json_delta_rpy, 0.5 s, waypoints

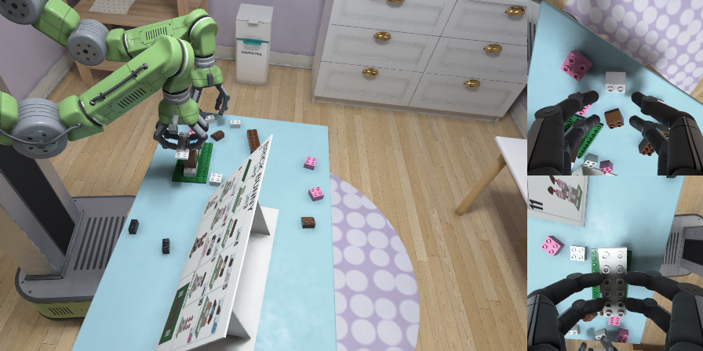R 414 -68 838, 0 -1 -100, -100 3 0, 24, tips 18 -21 130, 18 19 130, -18 20 130, -18 -22 130. L 475 149 777, 7 -18 -98, 94 35 0, 42, tips 18 28 146, 18 -29 146, -18 -29 147, -18 28 146. Base. Camera 529 -751 1498, 10 65 -75, 99 -7 7

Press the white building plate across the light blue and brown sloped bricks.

{"right": {"position": {"x": 16.0, "y": 48.0, "z": -25.0}, "rotation": {"roll": 0.6, "pitch": -0.3, "yaw": -3.6}, "grip": 0.05, "thumb": {"thumb_x": 0.1, "thumb_y": 12.9, "thumb_z": -8.2}, "index": {"index_x": 0.0, "index_y": -23.8, "index_z": -15.1}, "middle": {"middle_x": 0.0, "middle_y": -23.5, "middle_z": -15.0}, "ring": {"ring_x": 0.0, "ring_y": 27.0, "ring_z": -17.1}}, "left": {"position": {"x": -0.1, "y": 0.7, "z": -0.1}, "index": {"index_x": 0.0, "index_y": -0.3, "index_z": -0.1}, "middle": {"middle_x": 0.0, "middle_y": -0.2, "middle_z": -0.1}, "ring": {"ring_x": 0.0, "ring_y": -0.3, "ring_z": -0.2}}}
